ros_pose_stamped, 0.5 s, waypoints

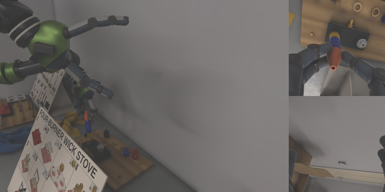R 651 -272 471, 97 -8 -24, 24 -2 97, 126, tips 0 -75 146, 12 74 147, -12 74 147. L 555 102 162, 3 -2 -100, 66 -75 3, 12, tips 0 13 144, 12 -16 147, -12 -16 146. Base. Camera 632 -699 562, 17 91 -37, 98 -19 0
right_pose: {position: {x: 0.6510, y: -0.2715, z: 0.4707}, orientation: {x: 0.579, y: 0.533, z: 0.416, w: 0.456}}
right_gripper: {position: 0.1261}
right_thumb: {thumb_x: 0.0000, thumb_y: -0.0749, thumb_z: 0.1456}
right_index: {index_x: 0.0115, index_y: 0.0737, index_z: 0.1467}
right_middle: {middle_x: -0.0115, middle_y: 0.0737, middle_z: 0.1467}
left_pose: {position: {x: 0.5555, y: 0.1023, z: 0.1624}, orientation: {x: 0.934, y: 0.356, z: 0.013, w: 0.013}}
left_gripper: {position: 0.0122}
left_thumb: {thumb_x: 0.0000, thumb_y: 0.0134, thumb_z: 0.1438}
left_index: {index_x: 0.0115, index_y: -0.0157, index_z: 0.1467}
left_middle: {middle_x: -0.0115, middle_y: -0.0161, middle_z: 0.1459}
base: {forward: 0.0000, left: 0.0000, turn_left: 0.000}

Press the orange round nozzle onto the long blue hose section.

right_pose: {position: {x: 0.6517, y: -0.2717, z: 0.4703}, orientation: {x: 0.579, y: 0.533, z: 0.416, w: 0.456}}
right_index: {index_x: 0.0115, index_y: 0.0736, index_z: 0.1467}
right_middle: {middle_x: -0.0115, middle_y: 0.0736, middle_z: 0.1467}
left_pose: {position: {x: 0.5556, y: 0.1020, z: 0.1665}, orientation: {x: 0.934, y: 0.356, z: 0.013, w: 0.013}}
left_gripper: {position: 0.0314}
left_thumb: {thumb_x: 0.0000, thumb_y: 0.0247, thumb_z: 0.1448}
left_index: {index_x: 0.0115, index_y: -0.0270, index_z: 0.1464}
left_middle: {middle_x: -0.0115, middle_y: -0.0273, middle_z: 0.1460}
base: {forward: -0.0004, left: -0.0004, turn_left: 0.000}
